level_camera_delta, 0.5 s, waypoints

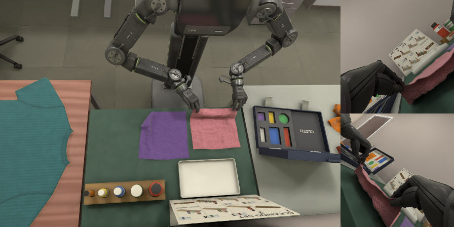R 226 965 404, 42 72 -55, 43 -69 -58, 0, tips 12 33 106, 20 42 105, 5 45 107, -8 36 47, -18 35 43. L 428 963 415, 3 72 -69, -4 69 72, 0, tips 13 -35 105, 21 -40 105, 3 -38 106, -8 -35 47, -18 -35 43. Base. Camera 1814, 9 93 36, 100 -9 0

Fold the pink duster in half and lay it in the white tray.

R498485482508503502501t502520493i498491497m500489495r500500500l500500500 L499486483508503502500t501483494i497508497m502507496r500500500l500501501 B500500500
